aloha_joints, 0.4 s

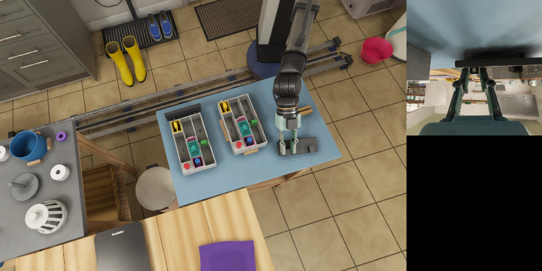R joints 13 82 121 144 29 -39 -39, 920 -131 36, 75 14 -65, -18 98 0, 23. Torso joints 651. Base. Camera 1183 -360 882, -34 -9 -94, -7 100 -7
[0.228, 1.437, 0.121, 0.144, 0.502, -0.678, -0.679, 0.24, 0.651, 0.000, 0.000, 0.000]

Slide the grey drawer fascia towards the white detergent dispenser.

[0.227, 1.436, 0.121, 0.144, 0.502, -0.677, -0.680, 0.00, 0.651, 0.000, 0.000, 0.000]
